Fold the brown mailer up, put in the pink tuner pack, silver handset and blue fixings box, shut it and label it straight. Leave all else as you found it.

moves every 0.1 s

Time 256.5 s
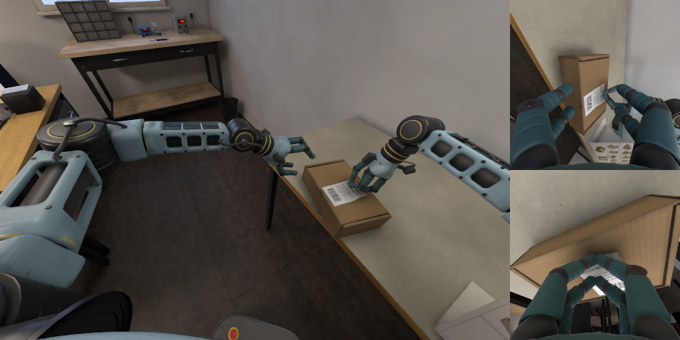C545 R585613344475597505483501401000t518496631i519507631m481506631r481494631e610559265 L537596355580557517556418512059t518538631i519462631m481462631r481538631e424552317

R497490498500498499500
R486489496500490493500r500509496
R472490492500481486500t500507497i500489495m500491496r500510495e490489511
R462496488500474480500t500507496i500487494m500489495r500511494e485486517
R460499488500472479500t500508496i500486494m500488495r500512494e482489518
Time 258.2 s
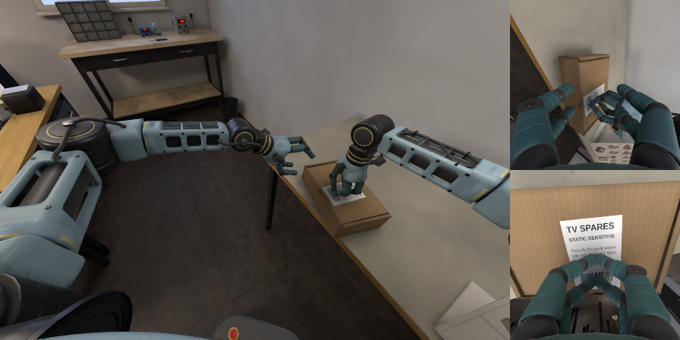C545 R570614340501600500518500402000t519497630i519507630m481505630r481495630e604555271 L537596355580557517556418512059t518538631i519462631m481462631r481538631e423552317

R498489499t500485500i500511500m500512500r500487500
R496489498500499501500t500480501i500517501m500518501r500481501
R493493496
R492496496
R491498496
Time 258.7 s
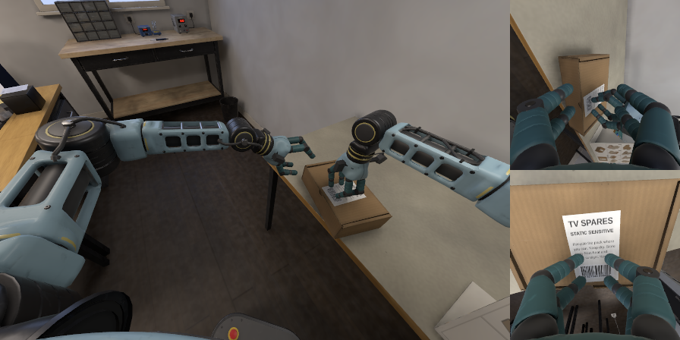C545 R568611339500600500519500402029t519477631i519522631m481522631r481478631e604554271 L537596355580557517556418512059t518538631i519462631m481462631r481538631e423551316

R491499497i500502500
R492501497
R495506498
R498510498
R500512499
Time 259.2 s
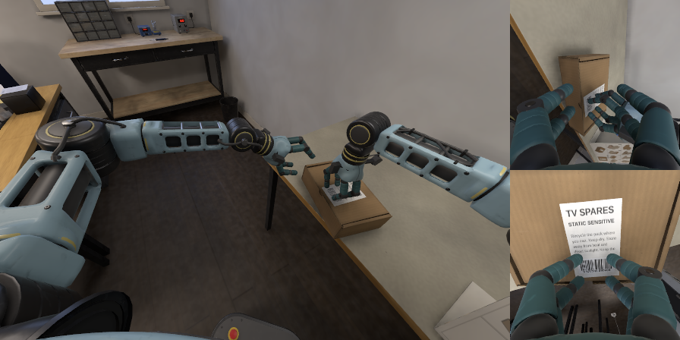C545 R565613338500600500519500402032t519476631i519524631m481524631r481476631e603555271 L537596355580557517556418512059t518538631i519462631m481462631r481538631e423552316

R500510499
hold
R500500499
R501493499
R508488501
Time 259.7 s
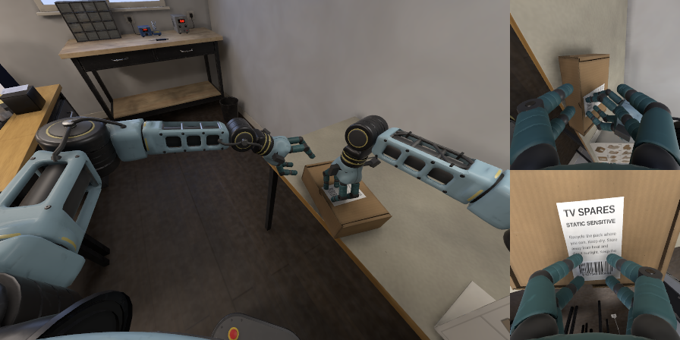C545 R566614338501600500519500402032t519476631i519524631m481524631r481476631e603556272 L537596355580557517556418512059t518538631i519462631m481462631r481538631e423552316

R520486504
R531490507
R537496509
R532503508e502497499
R521508505e501499499 L500500499
